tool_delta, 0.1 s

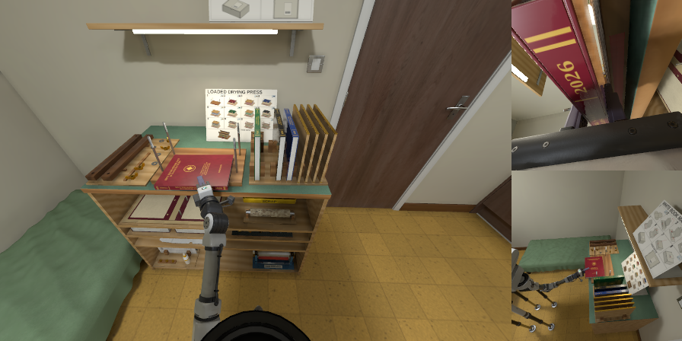R -225 498 541, -44 1 90, 1 100 -1, 24. Base. Head 0 39. Camera 552, 0 63 78, 100 0 0

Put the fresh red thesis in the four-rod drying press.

R498500505503501500476 B500500500
